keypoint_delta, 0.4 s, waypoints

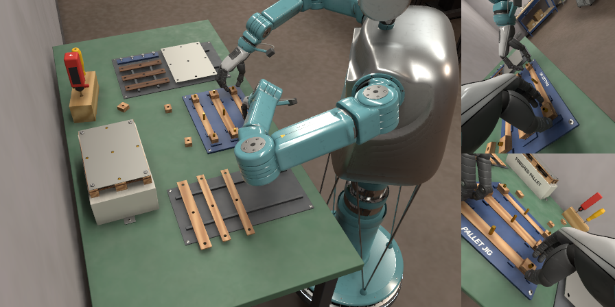R 5 976 1324, 0 100 0, -91 0 -41, 29, tips 15 25 125, 21 69 125, 4 68 125. L 74 979 1123, 0 100 0, 38 0 -92, 35, tips 16 -22 125, 22 -72 126, 4 -72 125. Base. Camera 1016, 0 70 71, 100 0 0

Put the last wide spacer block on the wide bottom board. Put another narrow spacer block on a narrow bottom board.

R398474622521500498483501498t500492500i500509500m500509500 L381474455517500497481500502t499505499i499494499m500495500 B500500500
